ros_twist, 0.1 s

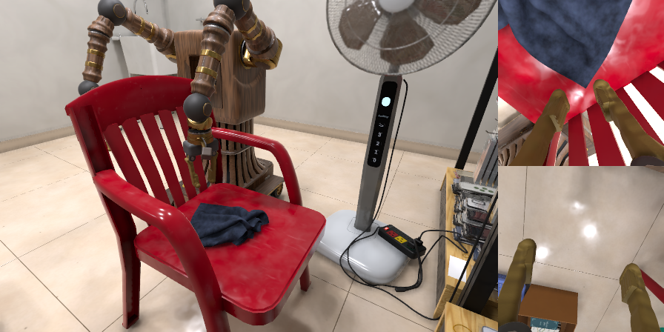R 475 -239 453, 0 0 -100, 0 100 0, 100. L 486 305 461, 0 0 -100, 93 -37 0, 31. Camera 986 797 826, -75 -50 -42, -56 83 0

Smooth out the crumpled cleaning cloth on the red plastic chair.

right_twist: {linear: {x: 0.000, y: 0.000, z: 0.000}, angular: {x: 0.00, y: 0.00, z: 0.00}}
right_gripper: {position: 0.100}
left_twist: {linear: {x: -0.014, y: -0.032, z: -0.132}, angular: {x: 0.00, y: 0.00, z: 0.00}}
left_gripper: {position: 0.033}
